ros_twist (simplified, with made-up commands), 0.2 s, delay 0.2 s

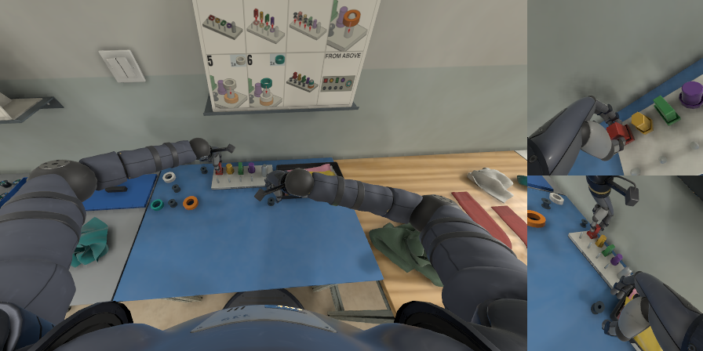R 479 -38 97, 0 0 -100, 93 37 0, 48, tips 15 15 124, 24 78 126, 6 78 125, -10 40 66, -21 39 60. L 650 205 56, -4 -2 -100, -99 -11 4, 19, tips 15 -28 124, 23 -62 125, 7 -62 125, -10 -43 56, -22 -41 51. Base. Head 0 52. Camera 125 0 658, 62 0 -79, 0 -100 0

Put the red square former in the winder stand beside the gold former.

right_twist: {linear: {x: 0.000, y: 0.000, z: 0.000}, angular: {x: 0.00, y: 0.00, z: 0.00}}
right_gripper: {position: 0.048}
right_thumb: {thumb_x: 0.000, thumb_y: 0.000, thumb_z: 0.000}
right_index: {index_x: 0.000, index_y: 0.000, index_z: 0.000}
right_middle: {middle_x: 0.000, middle_y: 0.000, middle_z: 0.000}
right_ring: {ring_x: 0.000, ring_y: 0.000, ring_z: 0.000}
right_little: {little_x: 0.000, little_y: 0.000, little_z: 0.000}
left_twist: {linear: {x: 0.000, y: 0.000, z: 0.000}, angular: {x: 0.00, y: 0.00, z: 0.00}}
left_gripper: {position: 0.005}
left_thumb: {thumb_x: -0.006, thumb_y: 0.001, thumb_z: -0.003}
left_index: {index_x: 0.006, index_y: -0.005, index_z: 0.003}
left_middle: {middle_x: 0.000, middle_y: 0.000, middle_z: 0.000}
left_ring: {ring_x: 0.000, ring_y: 0.000, ring_z: 0.000}
left_little: {little_x: 0.000, little_y: 0.000, little_z: 0.000}
cmd_vel: {linear: {x: 0.000, y: 0.000}, angular: {z: 0.00}}
head: {pan: 0.00, tilt: 0.00}
